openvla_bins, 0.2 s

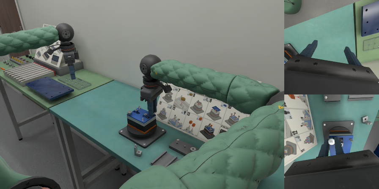R 45 72 984, 5 89 46, -52 42 -74, 19. L -356 -108 1169, 5 89 46, -29 -43 86, 88. Camera 1487, -5 -89 -46

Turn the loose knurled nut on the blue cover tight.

128 128 128 128 128 128 80 128 128 128 128 128 128 204
